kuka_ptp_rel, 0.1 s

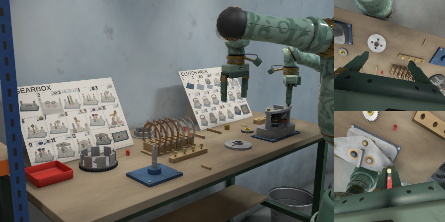R joints 62 34 -68 120 115 -132 -91, 380 -127 146, -1 0 -100, 59 -81 0, 12. L joints 115 63 -114 127 121 -95 90, 379 274 219, 1 0 -100, 0 100 0, 110. Torso joints 357. Base. Camera -457 1378 466, 72 -66 -22, -67 -74 0

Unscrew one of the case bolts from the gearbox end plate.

R: PTP_REL {A1 -0.89, A2 -0.40, A3 1.19, A4 0.20, A5 0.76, A6 -1.89, A7 -10.93}
R: GRIP(0.0)
L: PTP_REL {A1 0.03, A2 0.05, A3 0.00, A4 0.07, A5 -0.01, A6 -0.01, A7 0.03}
